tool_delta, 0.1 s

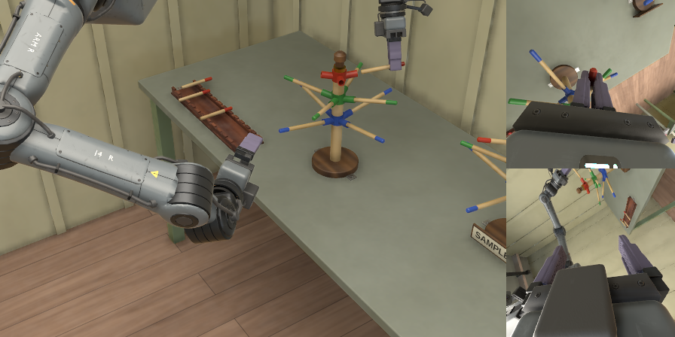R -39 746 1025, 25 18 95, -35 93 -9, 94. L 336 852 1583, 7 92 -37, -3 -37 -93, 10. Base. Camera 1156, -2 59 80, 100 3 0

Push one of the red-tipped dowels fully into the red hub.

R500500500 L491500500501500501490
